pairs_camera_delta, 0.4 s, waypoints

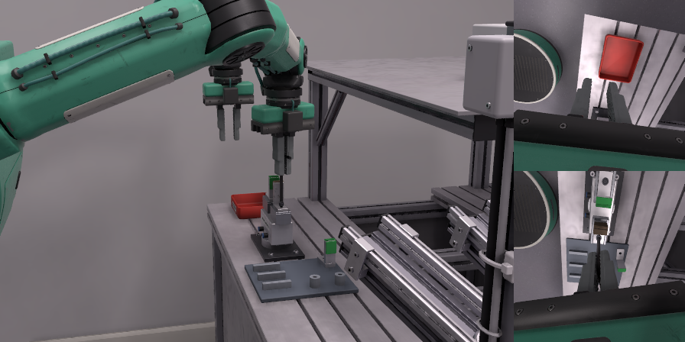R 49 -6 1205, 1 97 25, 88 -12 46, 5. L -64 -83 1475, 2 97 24, 98 -7 19, 22. Base. Camera 473, -1 -97 -25

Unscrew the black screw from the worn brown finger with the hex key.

R: position x=+0 y=+5 z=+2 rotation rx=-0.1 ry=+1.8 rz=+0.5 grip=-5 | L: position x=+0 y=+0 z=+0 rotation rx=+0.0 ry=+0.2 rz=-0.1 | base forward=+0 left=+0 turn_left=+0.0
